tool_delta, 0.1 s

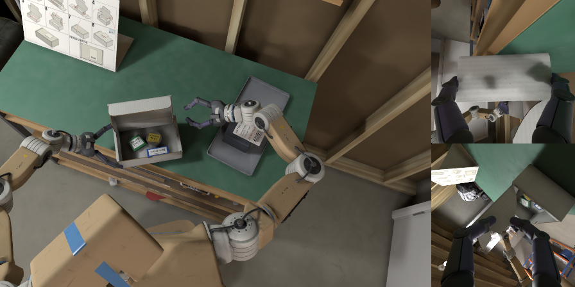R 2 1056 523, -88 44 16, 18 64 -75, 24, tips 0 -21 146, 0 20 146. L -257 1188 440, 83 53 17, -20 0 98, 126, tips 0 85 138, 0 -83 140. Base. Camera 1230, 9 93 36, 100 -9 0

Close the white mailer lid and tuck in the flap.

R494480495496497537501t500499500 L500500500500500500500t500477509i500531509 B500500500
